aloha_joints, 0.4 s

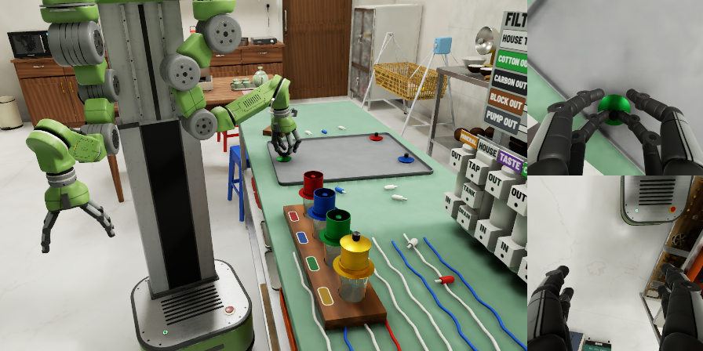R joints 18 -36 60 92 68 -157 -40, 357 -287 60, 0 0 -100, 0 100 0, 126, tips 18 -74 147, 18 74 147, -18 74 147, -18 -74 147. L joints 95 -53 56 108 132 125 -113, 40 442 40, -9 15 -98, 88 47 0, 30, tips 19 23 147, 18 -23 146, -18 -15 149, -18 11 148. Torso joints 698. Base. Camera 1279 -163 579, -84 34 -42, 39 92 -4
[1.666, -0.934, 0.970, 1.881, 2.303, 2.185, -1.965, 0.24, 0.019, 0.023, 0.147, 0.018, -0.023, 0.146, -0.018, -0.015, 0.149, -0.018, 0.011, 0.148, 0.312, -0.636, 1.054, 1.609, 1.184, -2.741, -0.699, 1.00, 0.018, -0.074, 0.147, 0.018, 0.074, 0.147, -0.018, 0.074, 0.147, -0.018, -0.074, 0.147, 0.698, 0.000, 0.000, 0.000]

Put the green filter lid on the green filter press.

[1.594, -0.966, 1.149, 1.841, 2.186, 2.363, -2.089, 0.24, 0.019, 0.023, 0.147, 0.018, -0.022, 0.147, -0.018, -0.002, 0.145, -0.018, -0.005, 0.141, 0.312, -0.637, 1.055, 1.609, 1.184, -2.741, -0.698, 1.00, 0.018, -0.074, 0.147, 0.018, 0.074, 0.147, -0.018, 0.074, 0.147, -0.018, -0.074, 0.147, 0.698, 0.000, 0.000, 0.000]
